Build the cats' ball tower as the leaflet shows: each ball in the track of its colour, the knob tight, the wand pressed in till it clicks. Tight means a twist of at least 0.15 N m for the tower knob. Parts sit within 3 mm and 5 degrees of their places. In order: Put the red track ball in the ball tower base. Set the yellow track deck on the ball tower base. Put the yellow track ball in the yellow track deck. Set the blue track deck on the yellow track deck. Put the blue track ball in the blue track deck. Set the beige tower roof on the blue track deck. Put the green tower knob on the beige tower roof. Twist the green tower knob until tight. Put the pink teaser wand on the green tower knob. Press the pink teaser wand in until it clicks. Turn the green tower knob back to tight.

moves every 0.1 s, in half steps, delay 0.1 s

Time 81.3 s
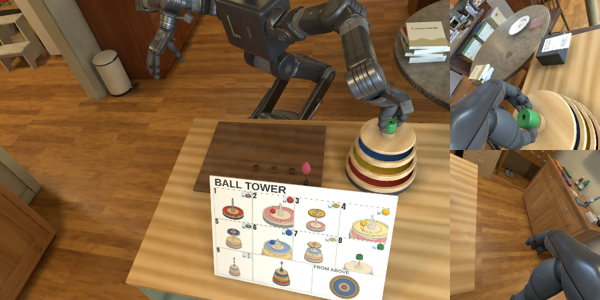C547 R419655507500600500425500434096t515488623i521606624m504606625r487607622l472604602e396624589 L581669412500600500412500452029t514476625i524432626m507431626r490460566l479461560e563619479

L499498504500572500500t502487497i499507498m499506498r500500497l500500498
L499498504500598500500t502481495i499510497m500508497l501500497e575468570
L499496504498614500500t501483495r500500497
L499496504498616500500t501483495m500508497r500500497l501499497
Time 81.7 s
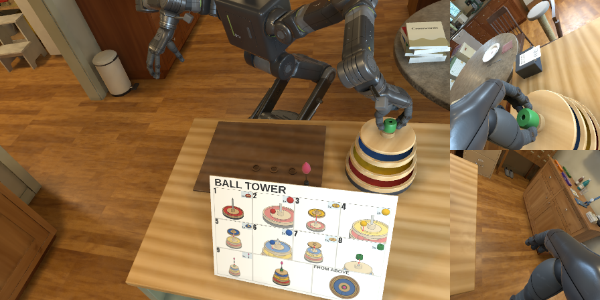C547 R419655507500600500425500434096t515488623i521606624m504606625r487607622l472604602e396624589 L581669412500600500401500511026t515474624i525433625m506433625r490460563l479461557e577613491

L500496502500616500500r500500497e583504580
L500496502500616500500r500500497l500500498
L500496502500616500500i498509498r500500497l500500498
L500496502500614502500
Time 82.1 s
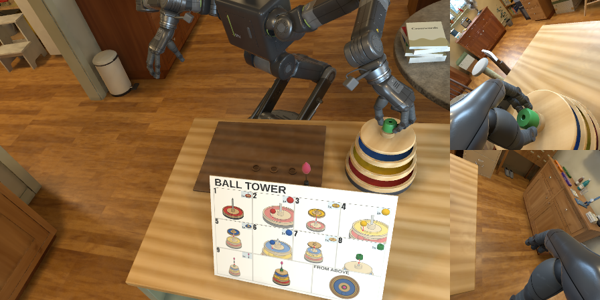C547 R419655507500600500425500434096t515488623i521606624m504606625r487607622l472604602e396624589 L581669412500600500438500579026t515474624i524433625m506433625r490460559l479460554e593616507

L500496502500612500500r500499498l500499498
L500496502500606500500
L500496502500600500500
L500496502500600500500t500483496r499499499l500499499
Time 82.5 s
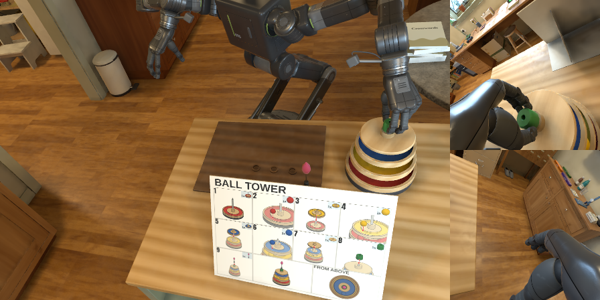C547 R419655507500600500425500434096t515488623i521606624m504606625r487607622l472604602e396624589 L581669412500600501507499600026t516474624i524433626m506433625r491460558l479459552e603630511

L500496502498604500500
L498496502498604500500t500486496i499507498m500506498r500499499
L498496502500588500500t500495499i499503500m500502500r501500500
L498496502500558500500t500500499i500499500m500499500l500501501
